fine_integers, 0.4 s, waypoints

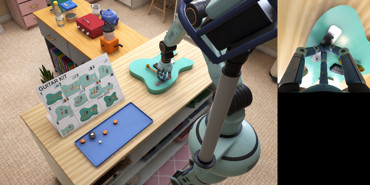R 453 -111 57, 0 0 -100, 100 -4 0, 3, tips 0 -11 144, 7 5 144, -8 5 144. Base. Camera -225 743 1105, 49 -47 -74, -68 -73 1
45348,-11132,5683,22644,21762,70,347,0,-1062,14359,744,477,14383,-834,505,14379,0,0,0

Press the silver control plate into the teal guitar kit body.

45538,-11187,6016,22630,21751,108,1055,0,-1315,14562,1043,669,14563,-1246,710,14589,6,-2,0
